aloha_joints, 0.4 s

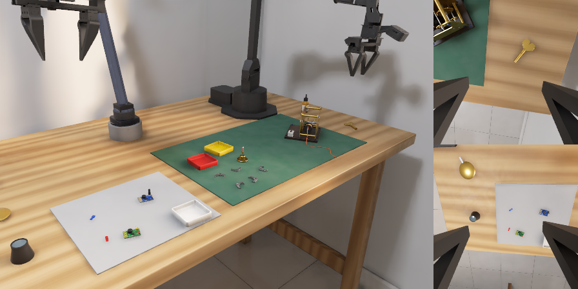R joints 52 -4 78 -8 108 46, 278 -236 305, 7 -12 -99, -6 99 -12, 66. L joints -22 2 95 4 84 -19, 404 591 185, 1 -8 -100, -7 99 -8, 66. Camera 971 -452 420, -70 59 -40, 64 77 1
[-0.382, 0.034, 1.652, 0.075, 1.474, -0.324, 1.00, 0.902, -0.064, 1.370, -0.133, 1.889, 0.803, 1.00]

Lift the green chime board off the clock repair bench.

[-0.381, 0.034, 1.652, 0.075, 1.474, -0.324, 1.00, 0.895, -0.061, 1.383, -0.133, 1.868, 0.751, 0.79]
